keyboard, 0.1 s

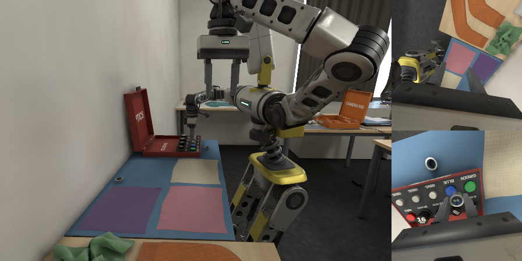R -20 374 1145, 0 100 0, -4 0 -100, 31. L 61 54 522, 0 100 0, -99 0 -14, 50. Base. Camera 466, 0 28 96, 100 0 0

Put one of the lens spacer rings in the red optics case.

R> d2 w18 e1 x6
